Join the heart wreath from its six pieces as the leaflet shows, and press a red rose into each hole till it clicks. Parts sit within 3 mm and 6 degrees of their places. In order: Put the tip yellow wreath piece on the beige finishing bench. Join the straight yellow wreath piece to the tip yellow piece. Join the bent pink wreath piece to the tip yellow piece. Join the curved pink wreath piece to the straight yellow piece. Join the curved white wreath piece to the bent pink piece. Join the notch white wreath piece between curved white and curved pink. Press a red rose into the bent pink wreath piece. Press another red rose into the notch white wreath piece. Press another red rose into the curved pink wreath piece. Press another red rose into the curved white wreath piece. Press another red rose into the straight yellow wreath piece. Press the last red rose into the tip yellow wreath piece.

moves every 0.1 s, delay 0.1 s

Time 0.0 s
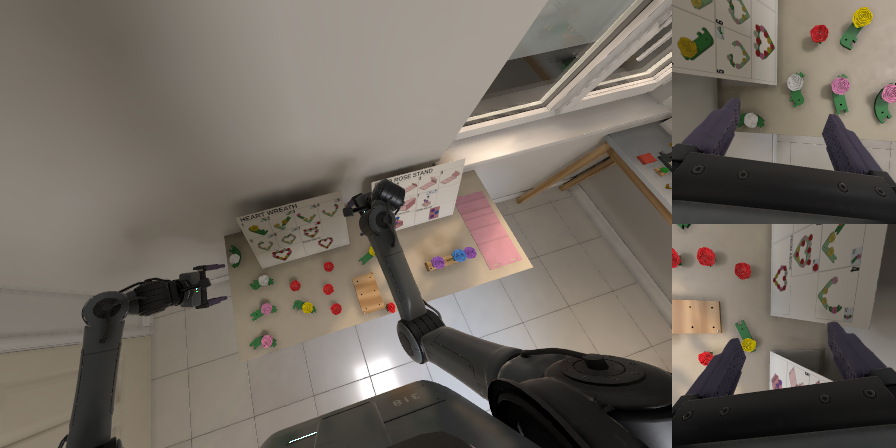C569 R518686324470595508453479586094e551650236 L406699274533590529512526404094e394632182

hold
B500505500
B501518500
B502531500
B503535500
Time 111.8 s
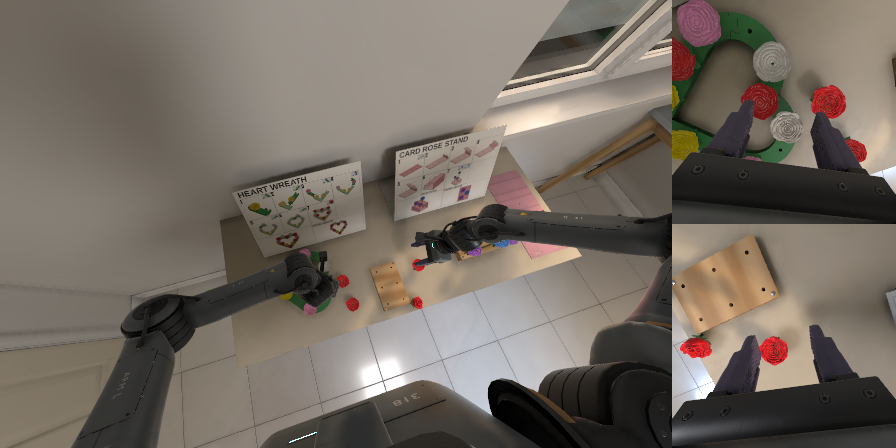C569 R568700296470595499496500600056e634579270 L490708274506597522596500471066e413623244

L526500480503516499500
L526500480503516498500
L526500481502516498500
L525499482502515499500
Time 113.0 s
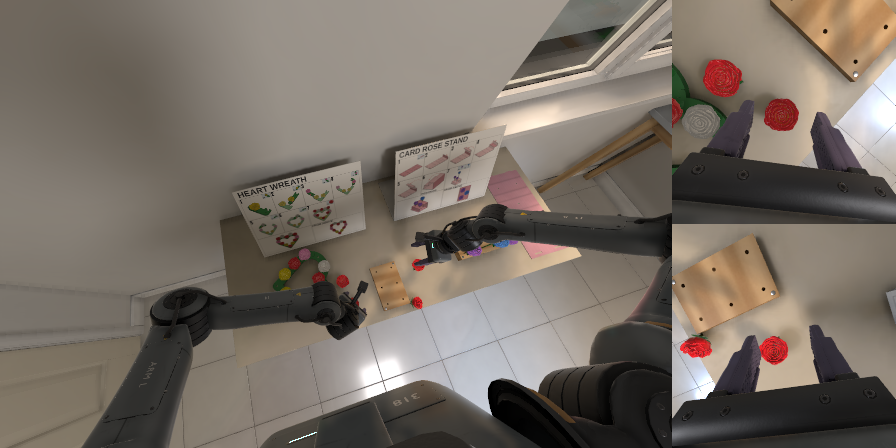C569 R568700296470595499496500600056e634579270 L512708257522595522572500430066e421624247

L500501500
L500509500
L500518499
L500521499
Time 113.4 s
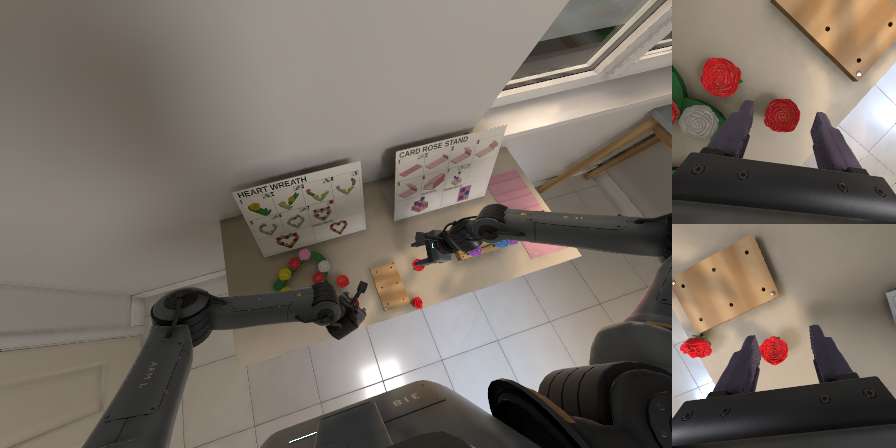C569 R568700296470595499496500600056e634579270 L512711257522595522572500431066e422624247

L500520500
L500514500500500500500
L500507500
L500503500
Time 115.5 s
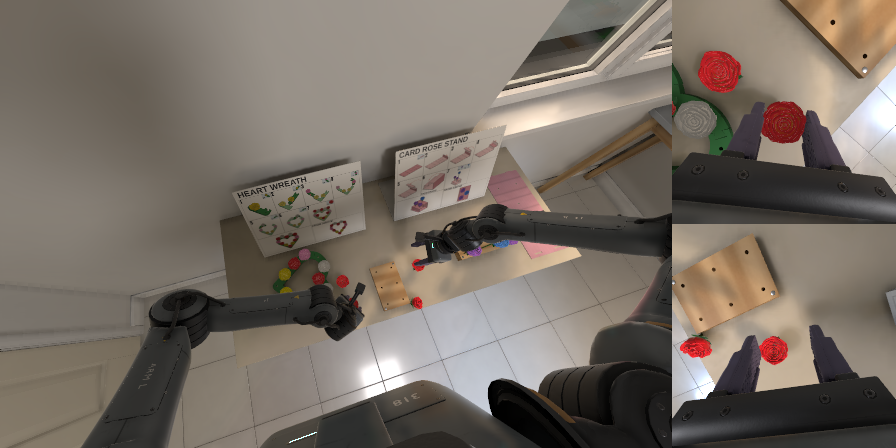C569 R568700296470595499496500600056e634579270 L510710255522595523573500432044e419624246

L460494485500497501500
L465499487
L474500490500498500500
L485501494
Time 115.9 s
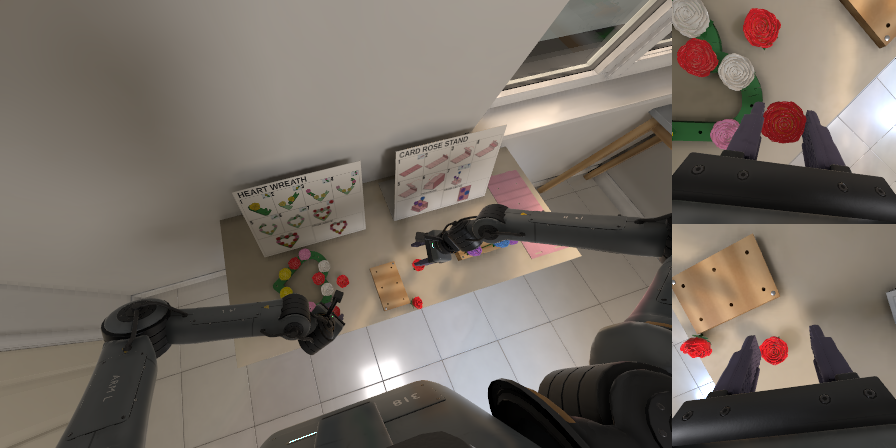C569 R567700296470595499496500600056e634579270 L494705249520595524576500435044e404619241

L493501497
hold
hold
hold
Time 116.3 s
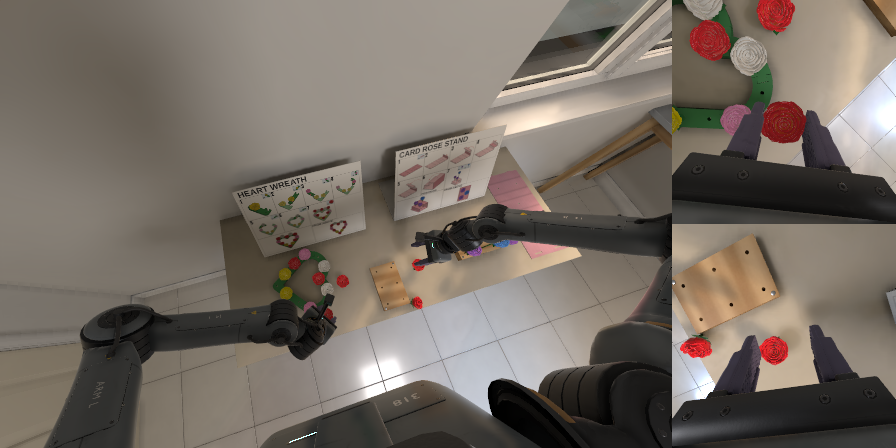C569 R568700296470595499496500600056e634579270 L489705248520595524577500436044e399618239

L497502508
L494505517
L493508522499501500500
L494511521
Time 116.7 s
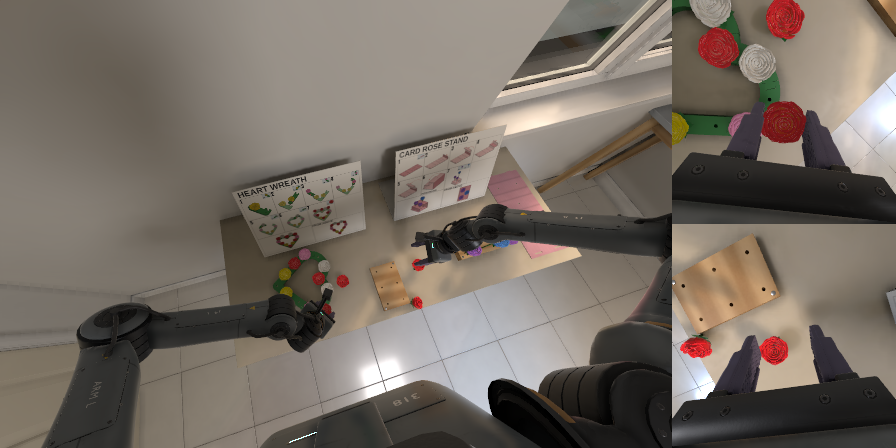C569 R568700296470595499496500600056e634579270 L488707253520595524576500435044e399617239

L496514513
L498515504
L499514500
L500511500
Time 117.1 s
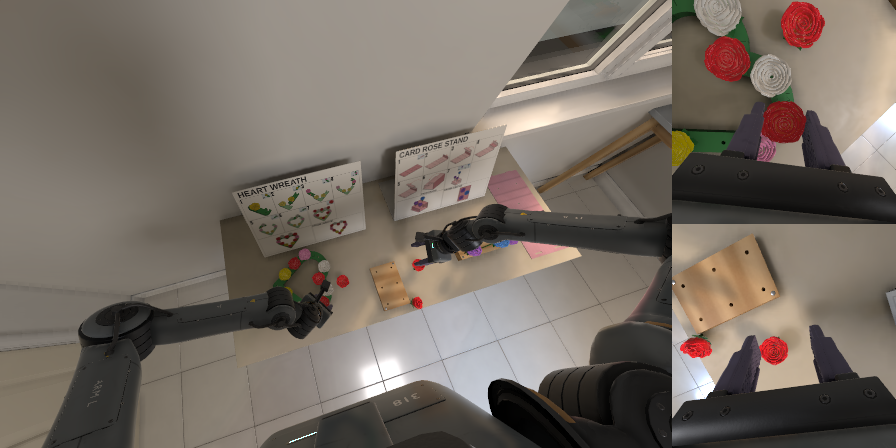C569 R568700296470595499496500600056e634579270 L486713257520595523576500435044e399617240

L500507500
L500505500
L500505500
L501504500
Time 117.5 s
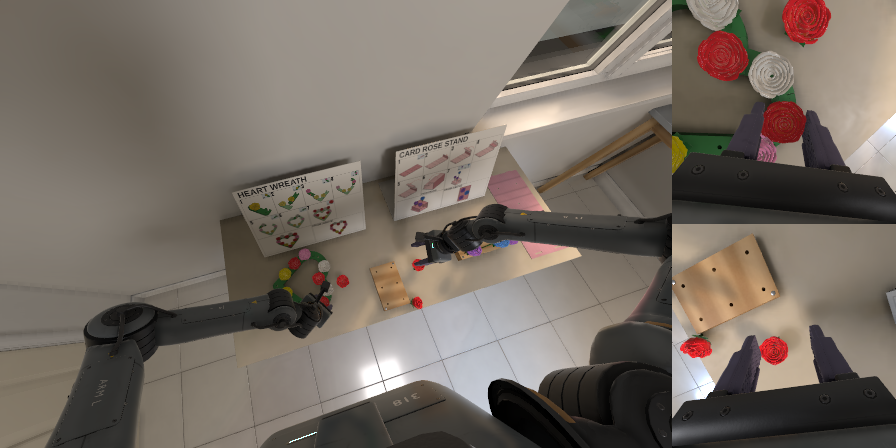C569 R568700296470595499496500600056e634579270 L486716257520595523576500435044e400618240

hold
hold
hold
hold
L500502500
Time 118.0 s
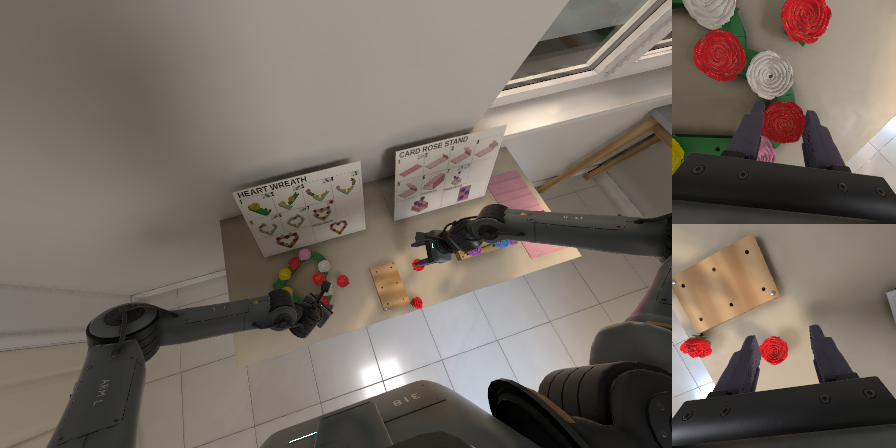C569 R568700296470595499496500600056e634579271 L486717257520595523576500435044e401618240

L500505500
L500506499
L499506499
L499507499
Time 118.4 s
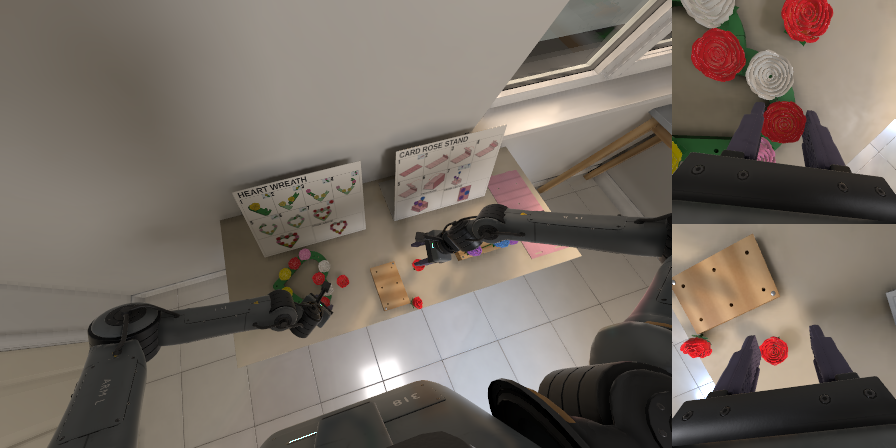C569 R567700296470595499496500600056e634579270 L487718257520595523576500435044e401619239

L499508499
hold
hold
L500502499500500500500
L500498500
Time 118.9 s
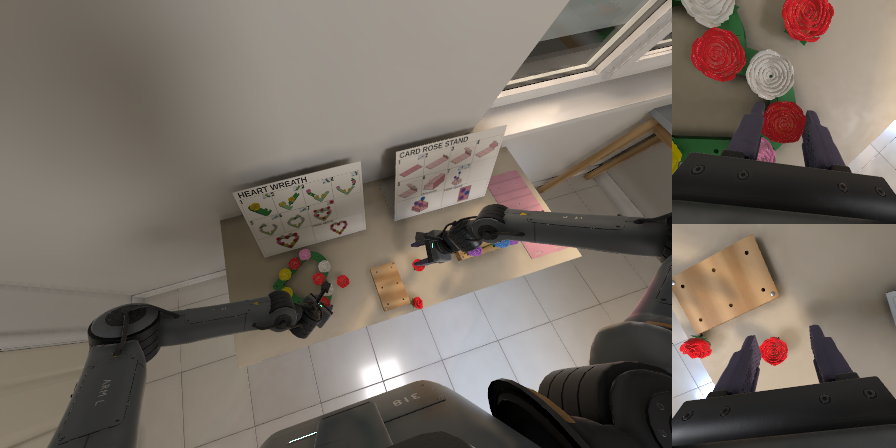C569 R567700296470595499496500600056e634579270 L487718257520595524576500435044e401619239

L500497500
hold
hold
hold
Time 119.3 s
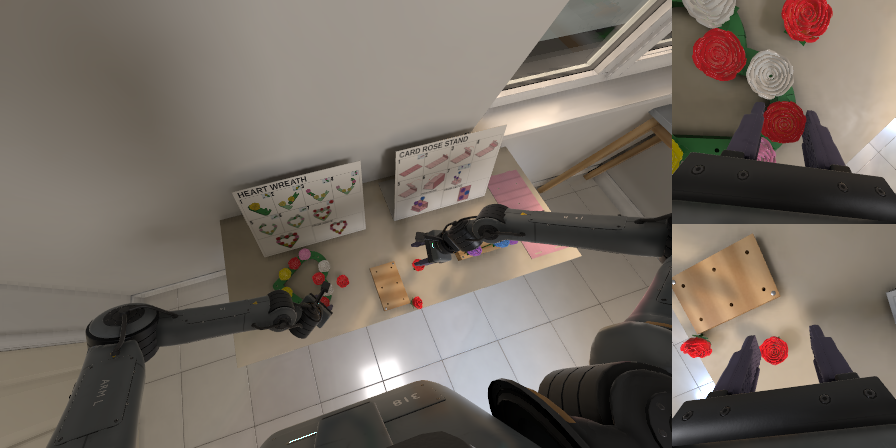C569 R568700296470595499496500600056e634579270 L486718257520595523576500435044e400618239

L500501500
L500503500
hold
L500501500
hold
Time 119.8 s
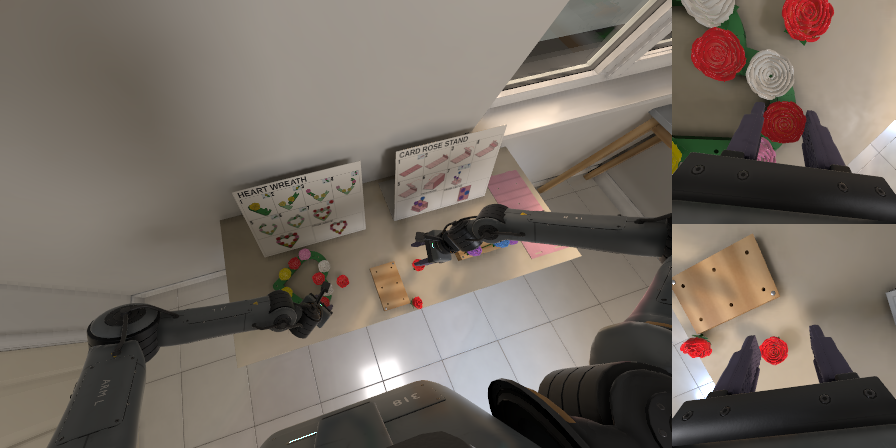C569 R568700296470595499496500600056e634579270 L486718257520595524576500435044e401619239

hold
L500501500500499500522
hold
hold
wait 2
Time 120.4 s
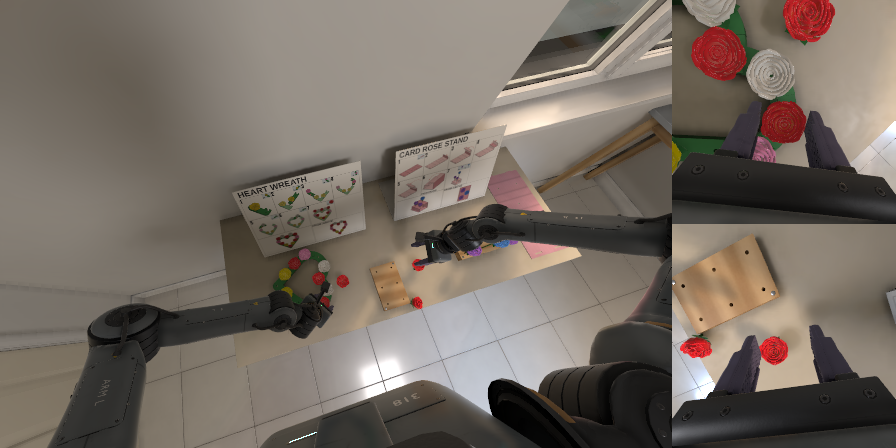C569 R568700296470595499496500600056e634579270 L486719257520595524576500436058e401619239

hold
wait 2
R500502491500501504509 L500488500500501500500
R500505481500501508500 L498476500
R501507472499501512500 L491467499
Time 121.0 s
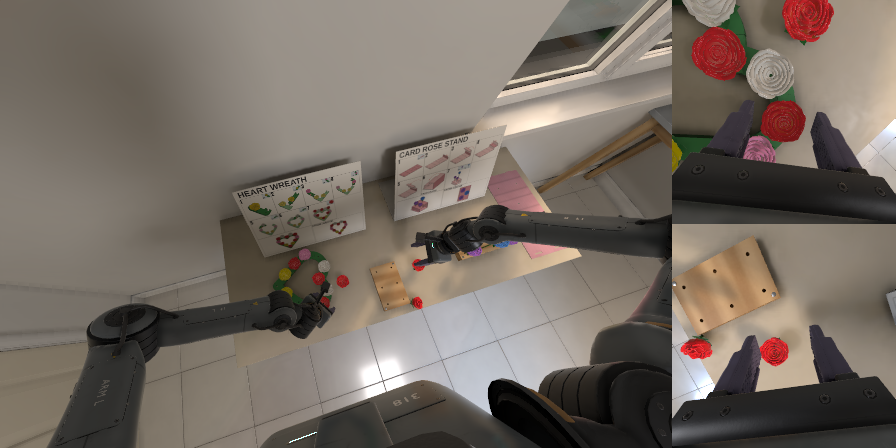C569 R567700295467595499497500600056e634579269 L486716258520595524576500435066e400618239

R500508468499501515500 L481463499500501500500
R500508466500501516500 L467471498499502501500
R500508466500501516500 L455482497
R501508466500501516500e505508487 L449492497499501500500
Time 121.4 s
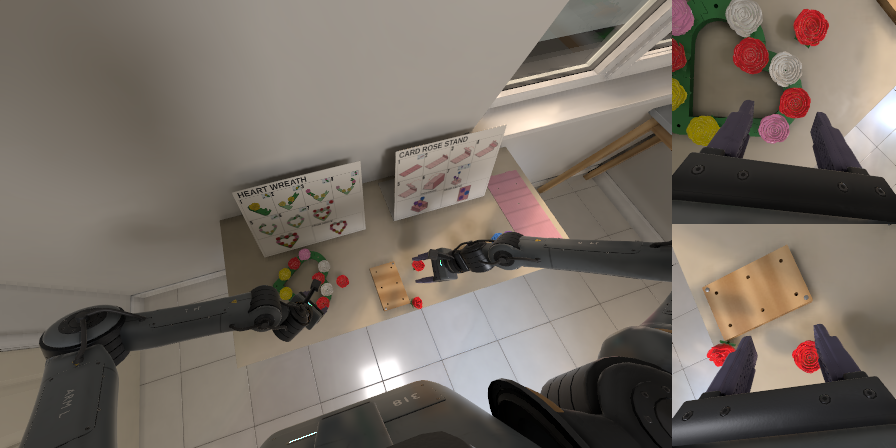C569 R567704281449586499498500600065e639580261 L478702257520595523575500434066e390609237

R500507467500501516500 L448498497499501500500
R502507467500501516500 L448500497500502501500
R502506469500501515500 L448501497
R501505473500500512500 L450501497499501500500
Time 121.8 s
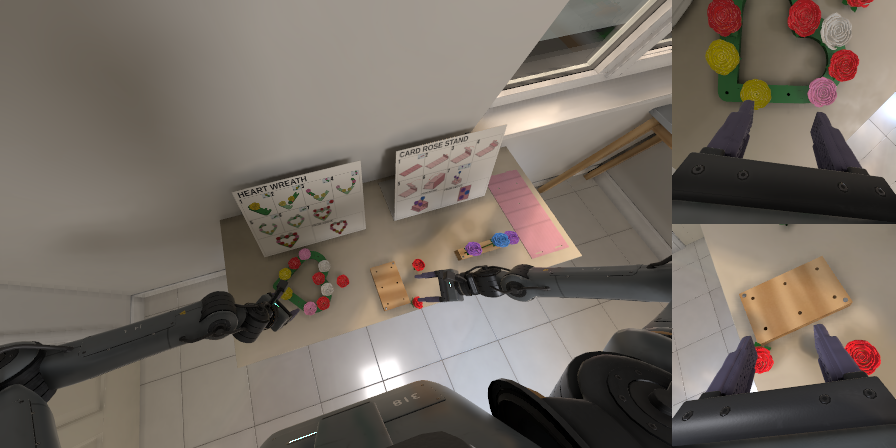C569 R568707267429571500500500600065e640584257 L455700256520596522573500432066e374598222

R500504480500500510500e498514496 L453500497499501500500
R501503489 L463500499
R501502494500500502500 L474500499500501501500
R500500500500500501500 L485500500
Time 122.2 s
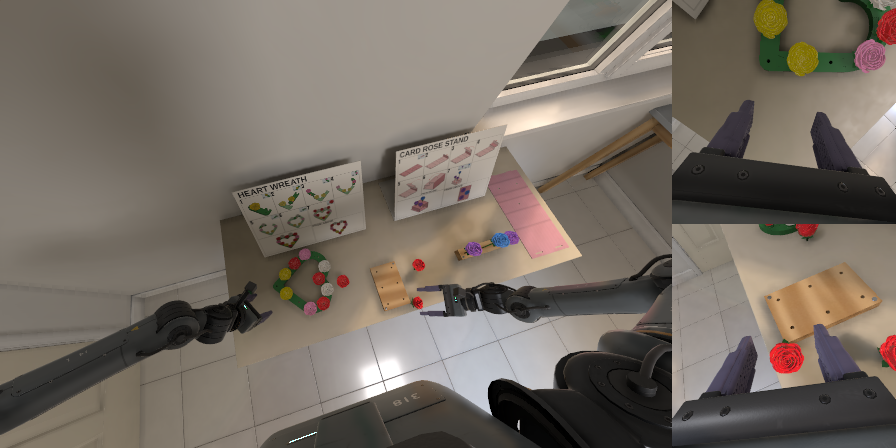C569 R568709257420560500500500600065e639590256 L435700255520596521573500431066e366590208

L491500500500500500500
hold
hold
hold
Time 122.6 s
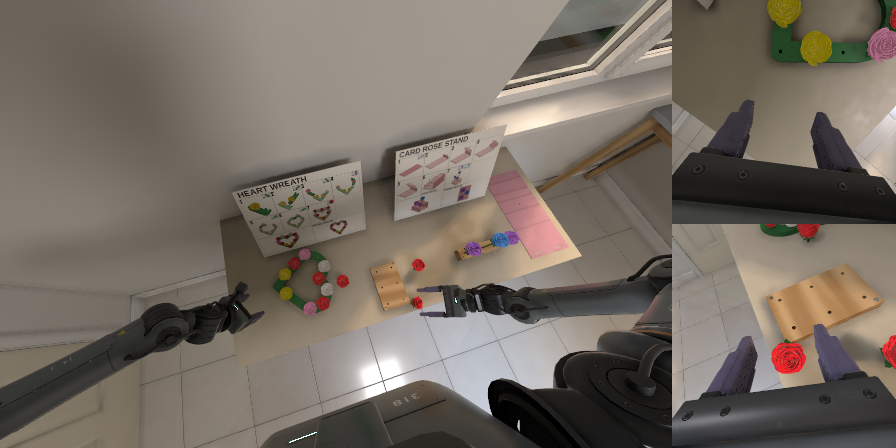C569 R568709257419559500500500600065e639590256 L430700254520596521572500431066e365588205

R500510500500500499500
R500519500500499498500
R499521500
R499520500
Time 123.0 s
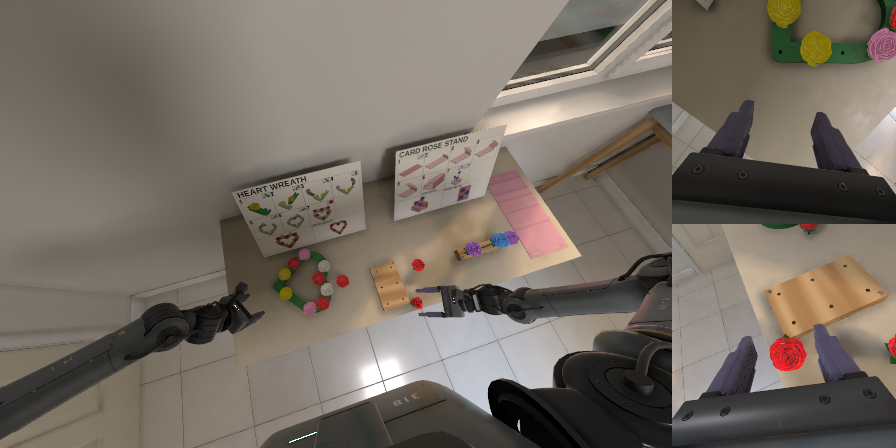C569 R568713257420560499499500600065e637594257 L430700254520596521572500431066e365589205

R500514499
R500507500
R501503500
hold
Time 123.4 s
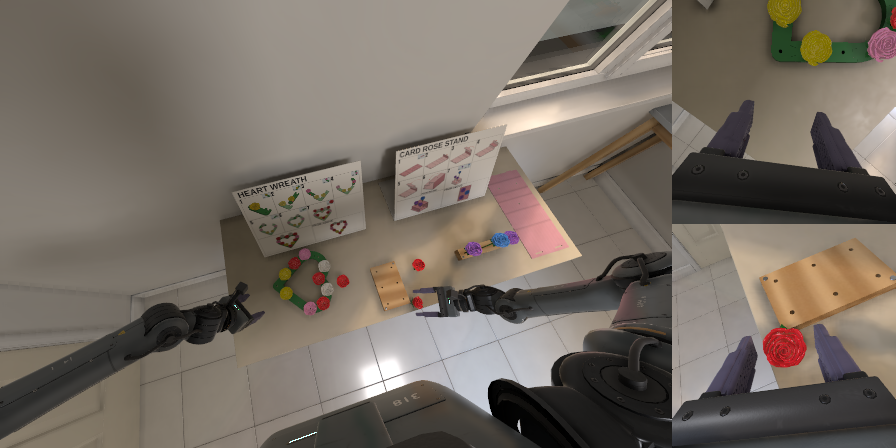C569 R568719257420560499499500600065e634599259 L430700254520596521572500431066e365589205

hold
R500500500500500500460
R500500501500500500460
R500500500500500500460
R500500500
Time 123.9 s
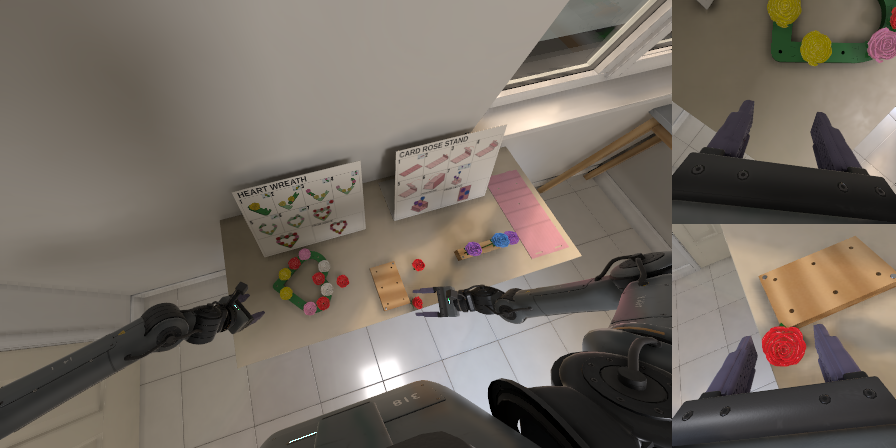C569 R568720257420560499499500600063e634600259 L430700254520596521572500431066e365589205

R500500500500500500460
R500500500500500500460
R500498500500500500490
R502489501500500500490
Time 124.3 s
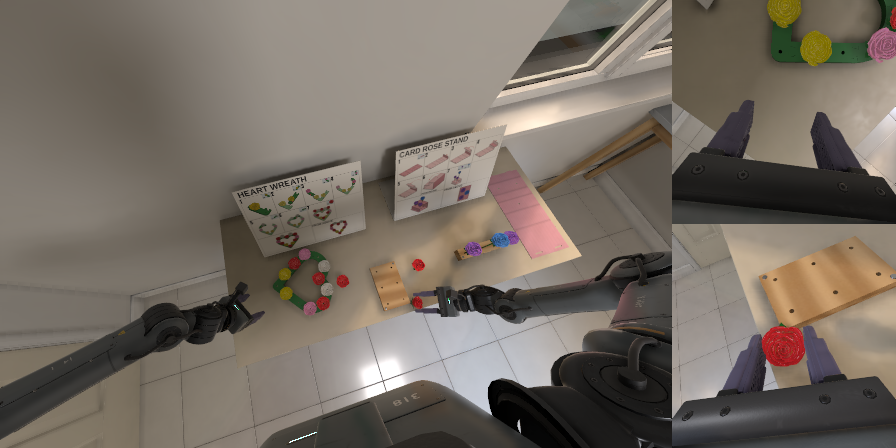C569 R568719257420560499499500600043e634600259 L430700254520596521572500431066e365589205

R503479502500501499490
R498471505500503496500
R489468509500504493500
R473480514499506490500
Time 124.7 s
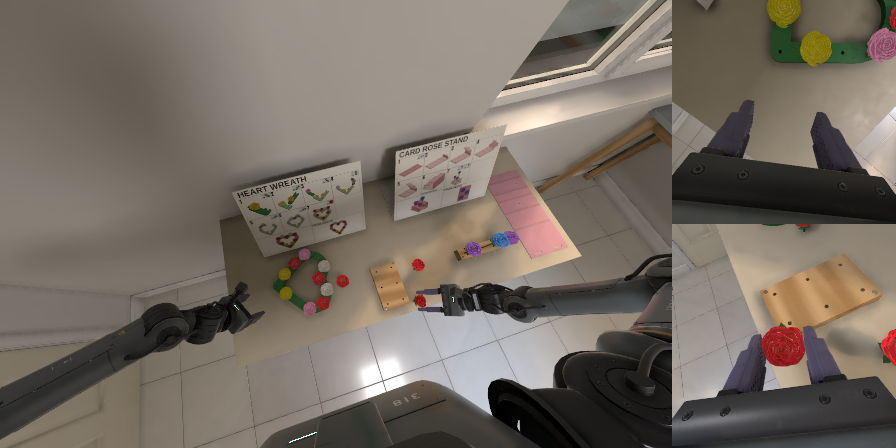C569 R568709259423564502502500600043e639591257 L430700254520596521572500431066e365589205

R459494517499507488500
R452499519499507488500
R452500519499508488500
R454500519498508487500e478519527
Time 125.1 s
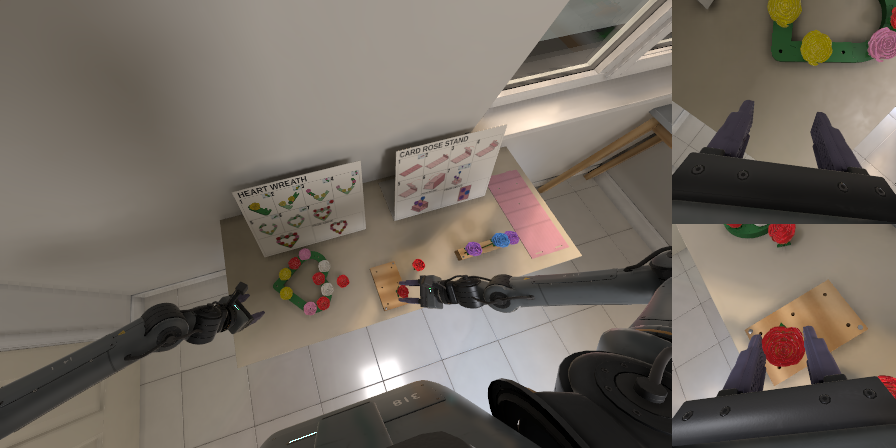C569 R550706266436577508513500599043e638589259 L430700254520596521572500431066e365589205

R455500519498508487500e472520532
R454500519498508487500
R454500517497508487500
R454500518496508487500
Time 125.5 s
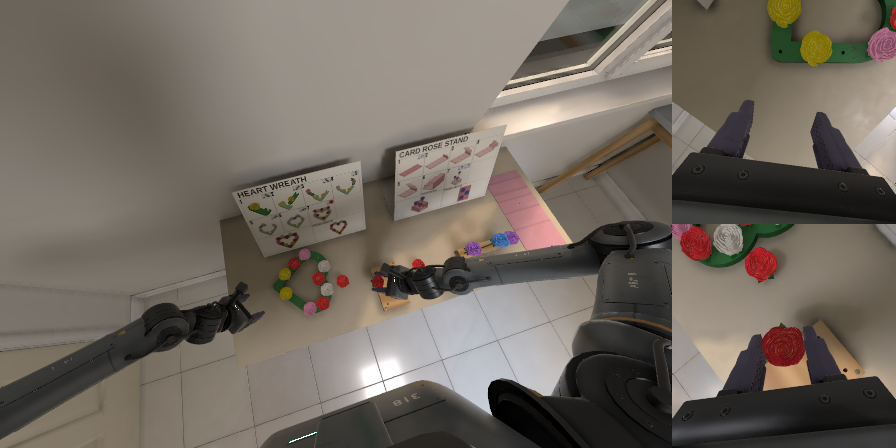C569 R529706275453588512525500597043e626598272 L430700254520596521572500431066e365589205

R454500519496508488500
R454499518496508488500
R455499517496508488500
R457499516495507488500
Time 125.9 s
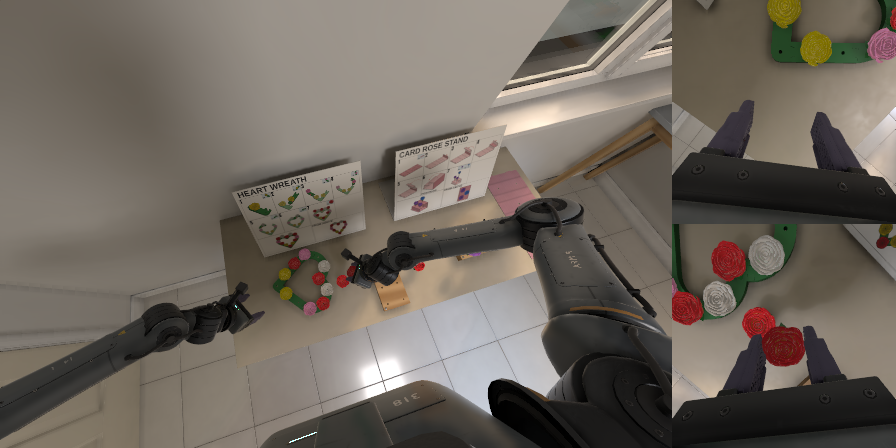C569 R509706283471595511537500593043e601607288 L430700254520596521572500431066e365589205

R461499515495507489500
R469499512496506491500
R477499508497504493500
R487500504498502496500
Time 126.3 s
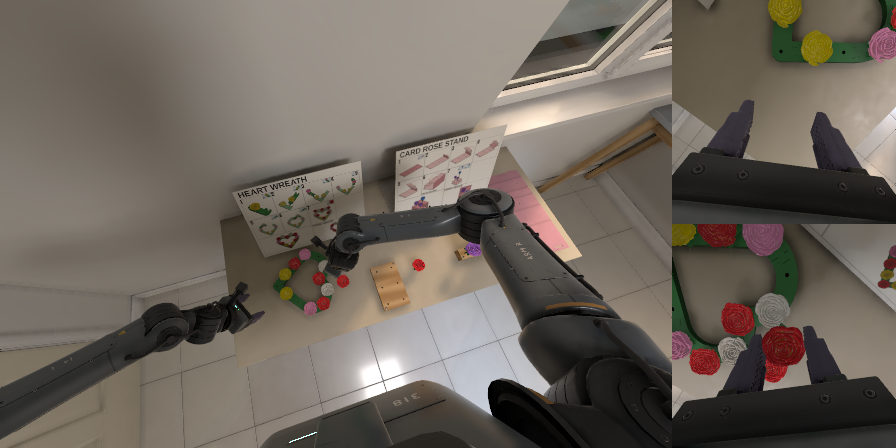C569 R493705289487599507545500589043e574611295 L430700254520596521572500431066e365589205

R494500502
hold
R500500500
hold
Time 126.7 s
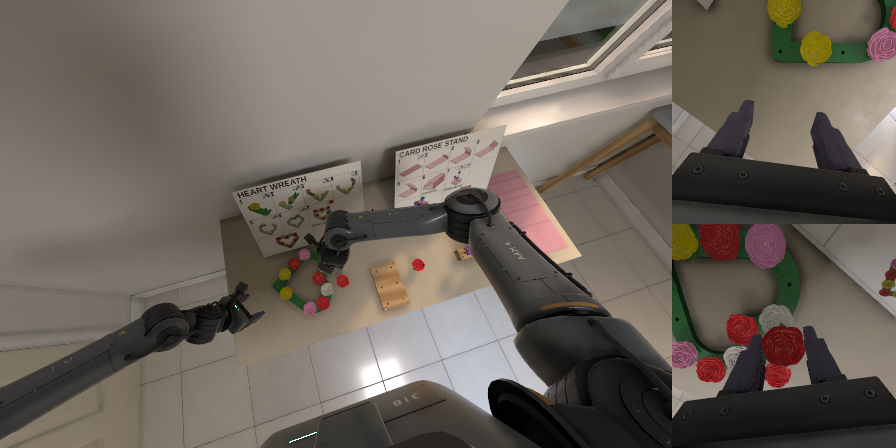C569 R490705290489599506546500589043e567611296 L430700254520596521572500431066e365589205

hold
R494502506
R487503513
R482504516
R481505517500501500500
